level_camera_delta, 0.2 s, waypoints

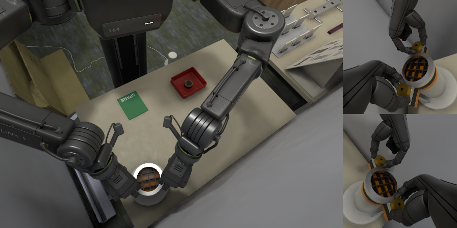R -60 556 48, -2 100 2, 73 3 -68, 18, tips 13 25 104, 20 55 105, 5 56 105, -8 33 50, -18 34 45. L 50 556 69, 1 100 1, 47 -2 88, 18, tips 14 -24 104, 20 -56 105, 5 -54 105, -8 -34 51, -18 -33 46. Base. Camera 722, 9 90 42, 99 -10 0

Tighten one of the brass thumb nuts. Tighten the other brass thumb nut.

R501499499498567499485t501514496i499493498m500490497r500500499l500500498 L500499498499567502485t500485495i499509498m500508497r500500499l501499498 B500500500
